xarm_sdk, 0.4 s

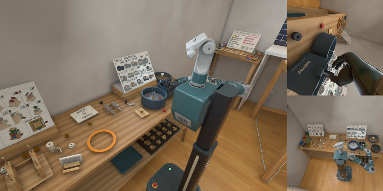R 395 -338 162, 90 4 -42, -4 100 0, 22, tips 14 29 125, 24 65 126, 6 66 125, -10 40 66, -22 39 59. Base. Camera -231 698 815, 57 -61 -55, -70 -71 5
arm.set_servo_cartesian([395.4, -337.7, 162.3, 179.5, 64.9, -178.2])
arm.set_gripper_position(192)
arm.move_thumb(14.4, 28.6, 124.6)
arm.move_index(23.6, 64.9, 125.6)
arm.move_middle(5.9, 65.7, 125.3)
arm.move_ring(-9.8, 39.8, 66.0)
arm.move_little(-21.6, 38.8, 59.1)
base.move(0.0, 0.0, 0.0)

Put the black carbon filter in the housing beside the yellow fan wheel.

arm.set_servo_cartesian([400.9, -336.0, 160.4, 179.5, 64.9, -178.1])
arm.set_gripper_position(194)
arm.move_thumb(14.6, 28.4, 124.7)
arm.move_ring(-9.8, 39.7, 66.3)
arm.move_little(-21.1, 38.8, 58.3)
